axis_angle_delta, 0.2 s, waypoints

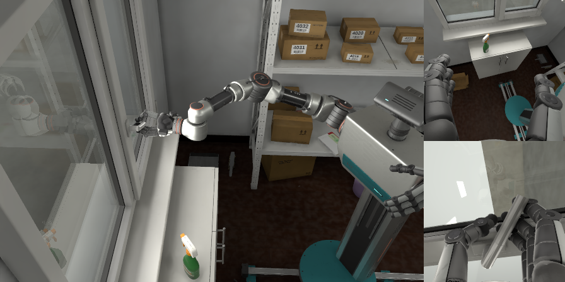R 871 -523 1374, 77 -64 -2, 5 8 -100, 5, tips 0 -4 139, 23 36 149, 0 18 146, -23 9 144. L 393 239 1529, 53 -59 -61, -75 -66 -1, 126, tips 0 76 145, 23 -74 147, 0 -74 147, -23 -74 147. Camera 1136 581 2341, -34 -63 -70, -88 47 0

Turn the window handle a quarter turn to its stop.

right position: -1.0 -0.4 2.6; rotation: -0.86 0.51 0.00 10.0; gripper: 0.0; thumb: 0.0 0.1 0.0; index: 0.0 -2.8 -0.6; middle: 0.0 -1.0 -0.3; ring: 0.0 0.0 0.0
left position: 0.0 -0.1 0.1; rotation: 0.01 -0.62 0.78 0.5
